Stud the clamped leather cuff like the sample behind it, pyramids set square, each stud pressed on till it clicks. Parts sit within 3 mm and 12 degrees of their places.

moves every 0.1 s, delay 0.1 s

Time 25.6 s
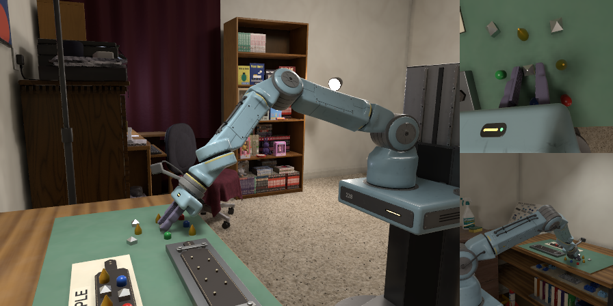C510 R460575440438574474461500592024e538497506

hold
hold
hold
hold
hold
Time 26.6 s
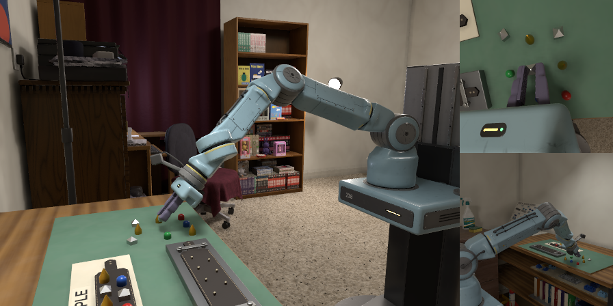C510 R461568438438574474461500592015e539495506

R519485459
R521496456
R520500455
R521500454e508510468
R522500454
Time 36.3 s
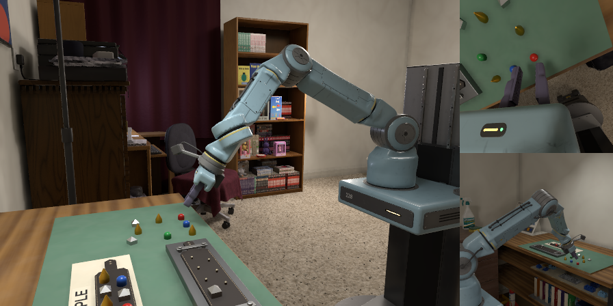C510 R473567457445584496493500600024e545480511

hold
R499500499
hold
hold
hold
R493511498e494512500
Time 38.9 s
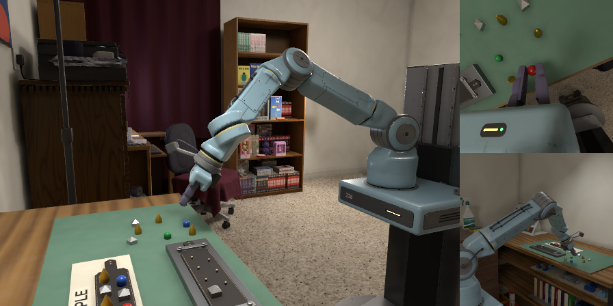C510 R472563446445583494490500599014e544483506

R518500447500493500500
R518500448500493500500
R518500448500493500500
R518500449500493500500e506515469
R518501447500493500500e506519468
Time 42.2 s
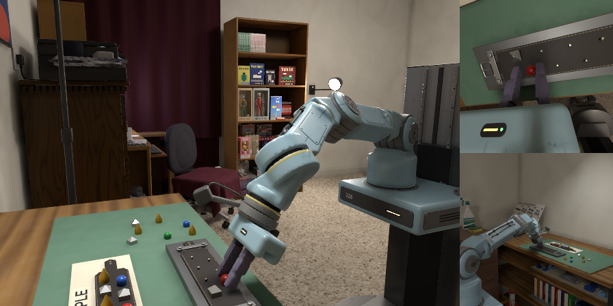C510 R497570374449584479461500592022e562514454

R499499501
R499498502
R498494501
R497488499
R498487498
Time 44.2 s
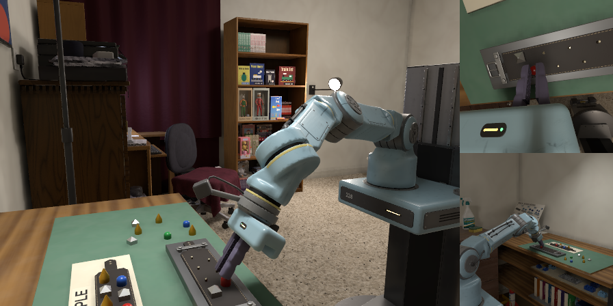C510 R496568373448583478461501592009e563514454

hold
R501507501
R501498503503500498515e499501502
R499490512502500499500
R494484525500501500500
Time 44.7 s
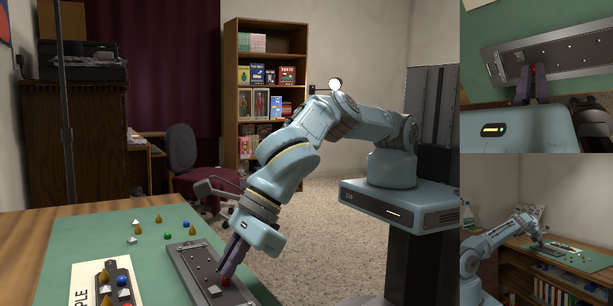C510 R496567374449584479461500592012e562514454

R491486536500503501500
R490494544500504502500
R490498547499505502500
R489499548499505502500e487472537
R490500547500505501500
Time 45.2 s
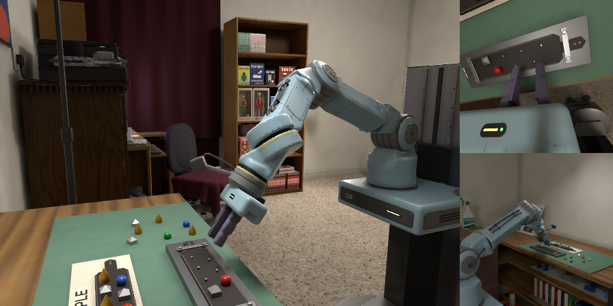C510 R491563396445582481468500595024e554495472

R489500547500505501500
R489501547499505502500
R489503547499505502500
R490505544500505502500e495488527
R491507540500504501500
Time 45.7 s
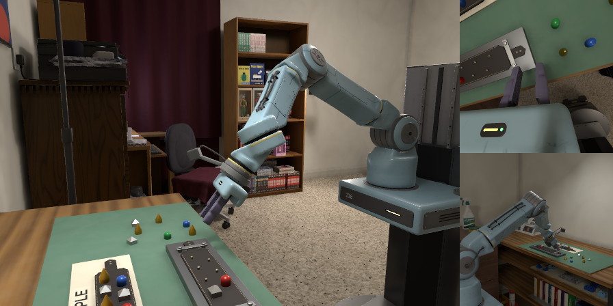C510 R486563422441580486477500597024e550483489

R493507532
R495506522500501500500
R498504511
R499501504
R500500500
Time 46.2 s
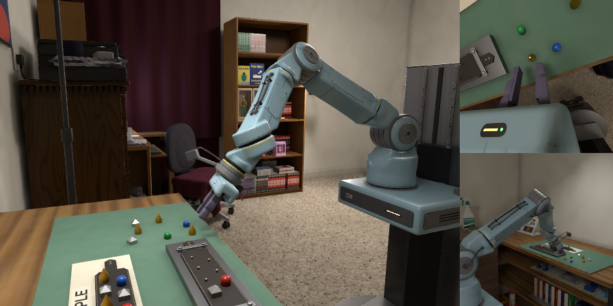C510 R483566435440579488480500598024e548480498

hold
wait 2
R492511498
R484521496
R486524497
R493519499
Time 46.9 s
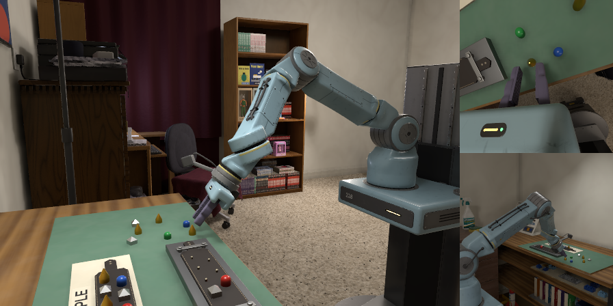C510 R479571434440579488480500598024e546485497

R498510499
hold
hold
R500503500500500500476
hold
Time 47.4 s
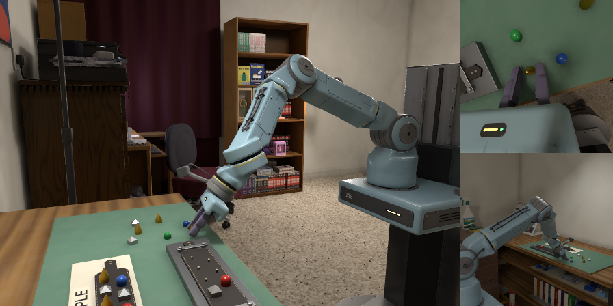C510 R478576434440579488480500598024e545489495

hold
hold
hold
hold
hold
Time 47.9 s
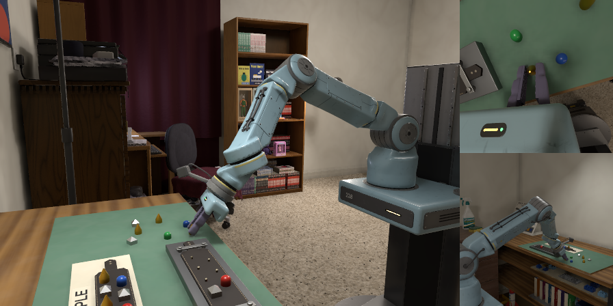C510 R478576434440579488480500598015e545489495

hold
R500489499
R501476495e504489504
R503468482500498500500
R506472469500497500500
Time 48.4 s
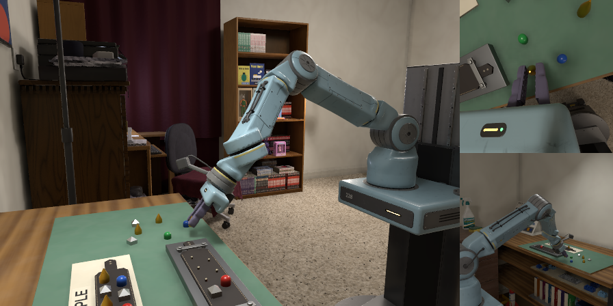C510 R478569432440579488480500598015e546486496

R509482457500496500500
R510493451500495500500
R510500448500494500500
R511501449500494501500e505524468
R511500449500494501500
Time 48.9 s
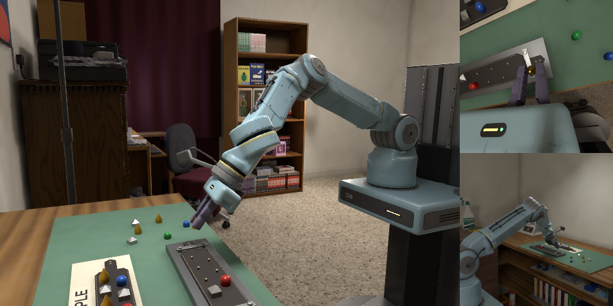C510 R483563407441579482471500596015e550490483

R510501450500494500500
R510502451500495500500
R509505455500495500500
R507506464
R504505476
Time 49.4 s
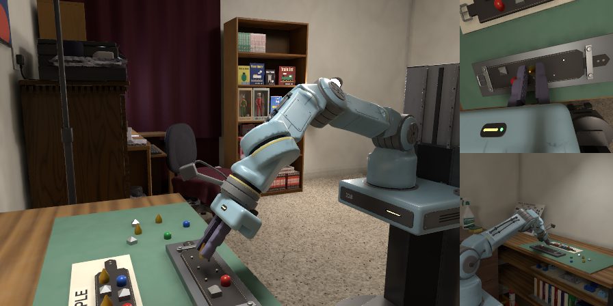C510 R488564381444579477461500592015e556506463

R503503487
R501501496
hold
hold
hold
hold
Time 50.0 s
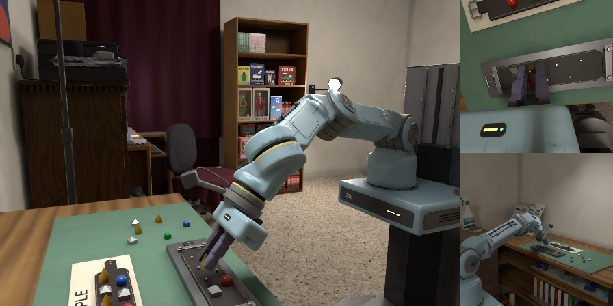C510 R489565376443579476461500592015e560513456

hold
R499506501
R499511501
R499511501
R500507500
R500505500
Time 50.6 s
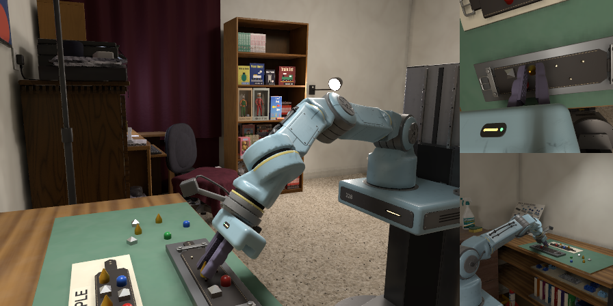C510 R489569376443579476461500592015e560515456

R500504500
R500502500
hold
hold
R500502500500500500510
R500502500500500500506
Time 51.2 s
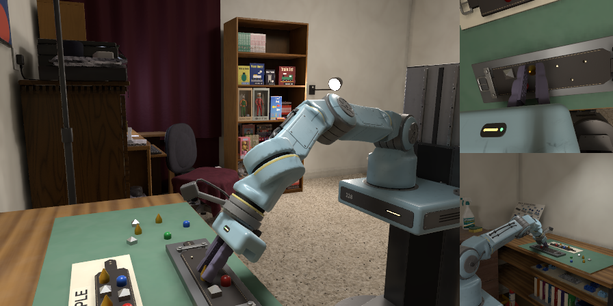C510 R489570376443579476461500592015e560516456

R500501501
hold
hold
R499498501
R498493502
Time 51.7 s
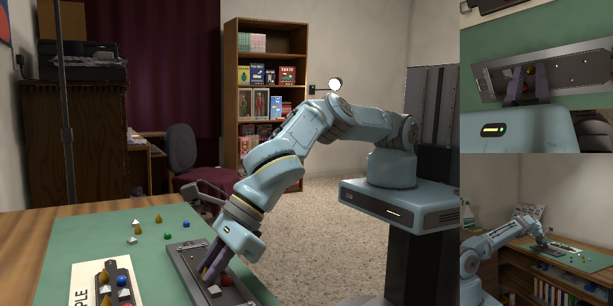C510 R489570376443579476461500592021e560515457

R497485501
R499485498
R501493495
R502499494
hold
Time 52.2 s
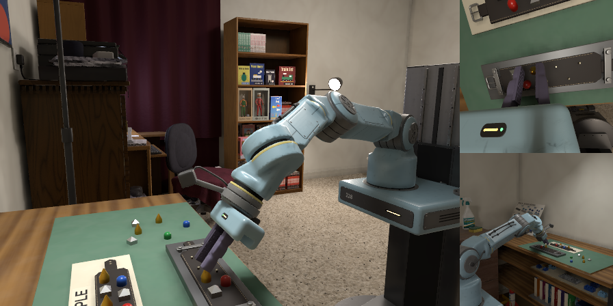C510 R488565375443579476461500592021e561514456

hold
R499500501500500500487
R500500500
hold
hold
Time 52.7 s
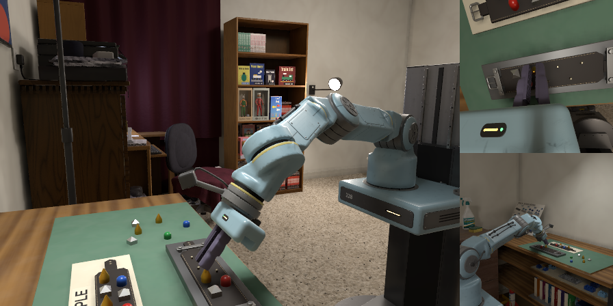C510 R488565375443579476461500592005e561515455

R500501500
R500506500
R501512501
R501516502
R502518503501500499497
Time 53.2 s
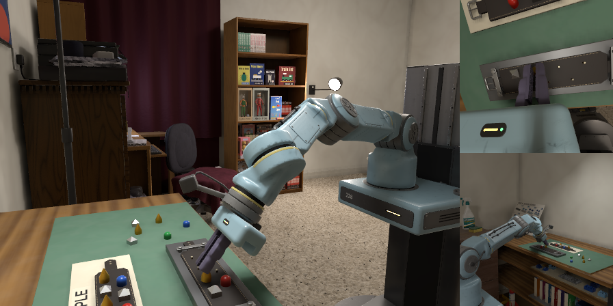C510 R488567375443578475461500592007e561516455

R502518503501500499497
R503517503502500498500
hold
R503517504503501497507
hold
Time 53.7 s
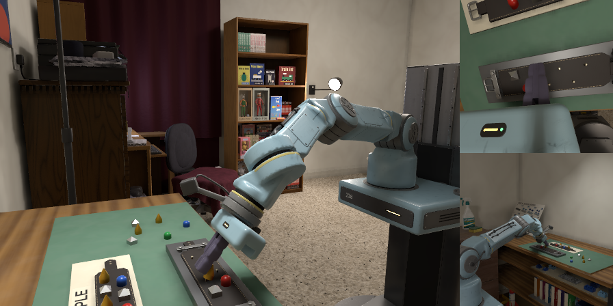C510 R488570375442578475461501592000e560515456

hold
hold
hold
hold
R500500500500500500500
hold
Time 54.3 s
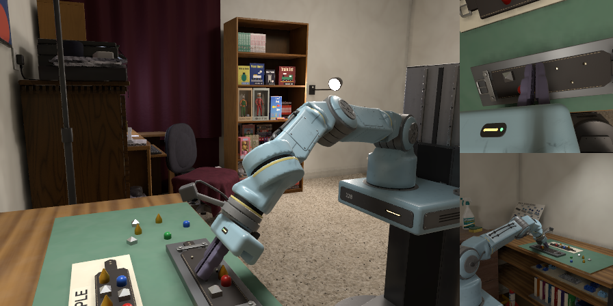C510 R488570376442578476462500592004e560517456

hold
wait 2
R501489500
R502477500500500500520
R502468502
R502471504
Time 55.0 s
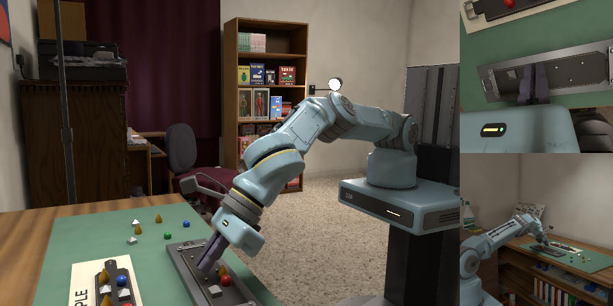C510 R488565376442578476462500592007e561513456

R502482503
R501493501
hold
hold
hold
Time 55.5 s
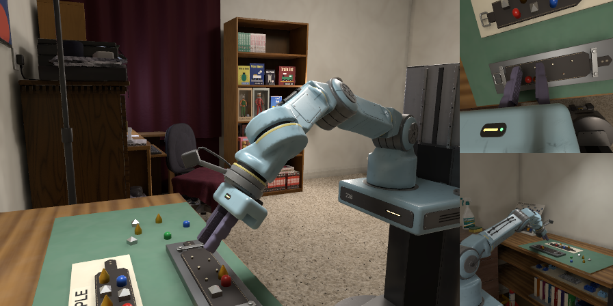C510 R489557377442578476462500592024e561507458

R500500499
R499499498500499501500
R499498496499497502500
R499497494498496503500
R498496492498495504500
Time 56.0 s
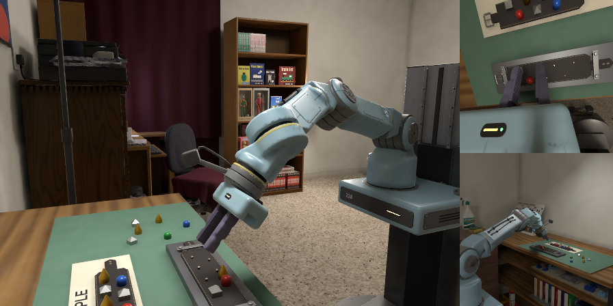C510 R489557376441577474459500591024e561507458

R498495489498494505500
R499493488497492506500
R499492486497491507500
R500491484496490508500
R502491481496489509500
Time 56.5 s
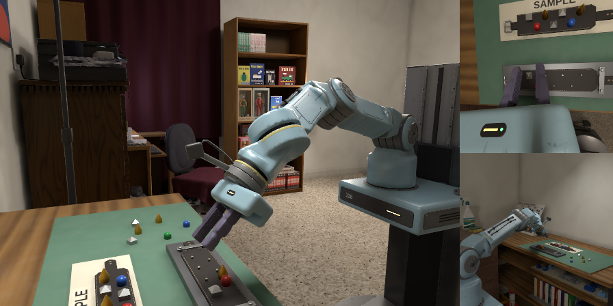C510 R488553369438568462447499585024e561507458

R503488481495488509500
R505488479495486509500e502496500
R507487479495485509500e503495500
R511487478495484510500
R514488479495484510500
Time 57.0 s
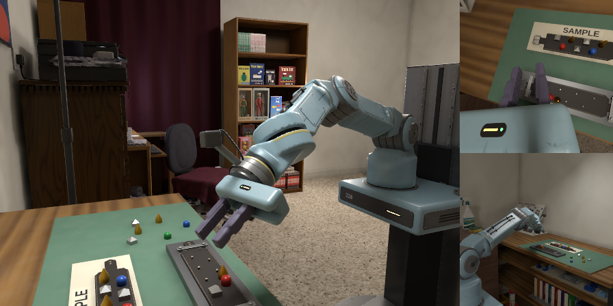C510 R491547358440553441428495569024e561505458

R517488478494482510500
R520487479494481509500e500496501
R521488481494481509500e501496500
R522489484495482509500e501496500
R515494492496484506500e500497502
